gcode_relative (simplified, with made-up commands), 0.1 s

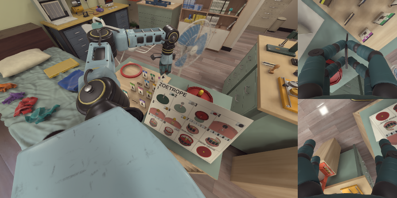R 418 -214 355, 0 0 -100, 0 100 0, 112, tips 19 -66 131, 19 66 131, -19 66 131, -19 -66 131. L 447 458 200, -1 -1 -100, 39 92 -1, 0, tips 18 5 131, 19 -9 131, -19 -8 131, -19 6 130. Base. Head 59 54. Camera 91 64 623, 30 50 -81, 85 -52 0

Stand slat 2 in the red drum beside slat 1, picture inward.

T2 G91 G1 X20.2 Y-12.6 Z3.8 A0.2 B-0.1 C4.0 S0.0
